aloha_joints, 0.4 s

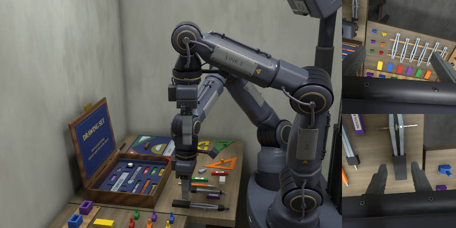R joints -37 47 16 84 -26 69 72, 389 117 54, 0 0 -100, 15 99 0, 40. L joints -4 5 4 62 -22 114 -1, 375 322 344, 0 0 -100, 0 100 0, 110. Torso joints 332. Base. Camera 341 1212 695, 8 -94 -33, -100 -8 -3
[-0.069, 0.086, 0.067, 1.081, -0.388, 1.995, -0.021, 1.00, -0.640, 0.813, 0.280, 1.474, -0.462, 1.196, 1.254, 0.36, 0.332, 0.000, 0.000, 0.000]

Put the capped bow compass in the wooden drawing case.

[-0.069, 0.086, 0.067, 1.081, -0.388, 1.995, -0.021, 1.00, -0.636, 0.852, 0.261, 1.512, -0.479, 1.119, 1.268, 0.36, 0.332, 0.000, 0.000, 0.000]
